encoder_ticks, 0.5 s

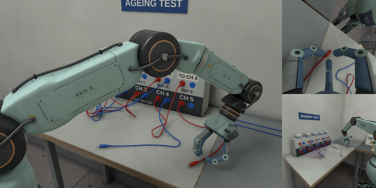R joints 28 57 57 1 95 -126, 413 -251 42, -56 25 -79, -1 95 31, 26, tips 0 -22 132, 18 10 132, -18 11 133. Torso joints 218. Base. Camera -153 -468 546, 71 56 -43, 61 -79 -3
2367,2701,2695,2064,3127,618,26,0,-22,132,18,10,132,-18,11,133,218,0,0,2048

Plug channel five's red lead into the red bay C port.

2352,2714,2705,2067,3102,627,20,0,-19,132,16,9,132,-16,9,133,218,0,0,2048
